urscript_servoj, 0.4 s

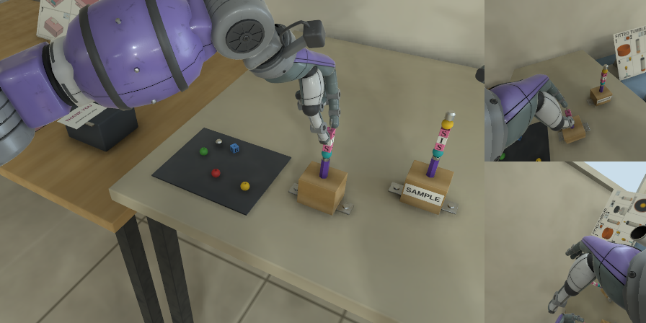R joints 50 40 33 137 47 -73 109, 488 -339 334, 78 61 12, 62 -78 -10, 96, tips 15 -12 123, 21 106 124, 4 106 125, -13 107 122. L joints 122 1 -77 60 70 -65 58, 639 -160 141, -10 -35 -93, -98 18 3, 13, tips 15 -27 125, 15 -67 126, 7 -43 71, -10 -40 64. Torso joints 380. Camera 130 -214 500, 72 26 -64, 32 -95 -3
servoj([0.8785, 0.6916, 0.5820, 2.3908, 0.8256, -1.2713, 1.8998]) # right
rq_move(0) # right
set_thumb([0.015, -0.012, 0.123]) # right
set_index([0.021, 0.106, 0.124]) # right
set_middle([0.004, 0.106, 0.125]) # right
set_ring([-0.013, 0.107, 0.122]) # right
servoj([2.1332, 0.0107, -1.3392, 1.0442, 1.2192, -1.1371, 1.0086]) # left
rq_move(220) # left
set_thumb([0.015, -0.027, 0.125]) # left
set_index([0.015, -0.067, 0.126]) # left
set_middle([0.007, -0.043, 0.071]) # left
set_ring([-0.010, -0.040, 0.064]) # left
set_torso([0.380])

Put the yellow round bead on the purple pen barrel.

servoj([0.8791, 0.6919, 0.5810, 2.3917, 0.8248, -1.2719, 1.9008]) # right
servoj([2.1192, 0.0939, -1.3293, 1.1320, 1.2147, -1.1504, 1.0165]) # left
rq_move(219) # left
set_index([0.015, -0.066, 0.126]) # left
set_middle([0.006, -0.044, 0.074]) # left
set_ring([-0.010, -0.040, 0.066]) # left
